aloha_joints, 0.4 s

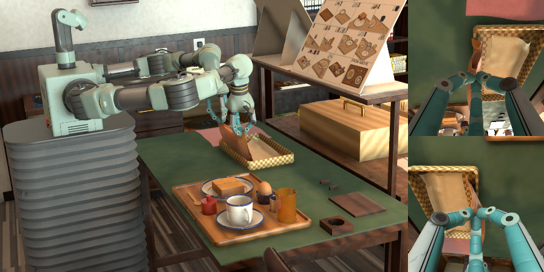R joints 103 53 -96 89 -109 102 35, 545 -316 133, 8 17 -98, -85 53 3, 0, tips 0 -9 145, 7 5 145, -4 2 144. L joints 93 -4 -79 65 -127 109 61, 552 -123 133, 7 -18 -98, 88 47 -2, 0, tips 0 8 147, 6 -5 147, -5 -2 147. Torso joints 248. Base. Camera -202 -2000 702, 32 90 -30, 93 -36 -6
[1.621, -0.064, -1.381, 1.127, -2.221, 1.907, 1.067, 0.00, 0.000, 0.008, 0.147, 0.006, -0.005, 0.147, -0.005, -0.002, 0.147, 1.790, 0.926, -1.671, 1.545, -1.906, 1.788, 0.619, 0.00, 0.000, -0.009, 0.145, 0.007, 0.005, 0.145, -0.004, 0.002, 0.144, 0.248, 0.000, 0.000, 0.000]

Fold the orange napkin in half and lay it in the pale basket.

[1.605, -0.073, -1.387, 1.080, -2.239, 1.857, 1.046, 0.00, 0.000, 0.000, 0.143, -0.002, 0.001, 0.142, 0.004, 0.003, 0.142, 1.760, 0.907, -1.660, 1.507, -1.921, 1.733, 0.619, 0.00, 0.000, -0.005, 0.143, 0.002, 0.002, 0.142, -0.002, 0.001, 0.143, 0.248, 0.000, 0.000, 0.000]
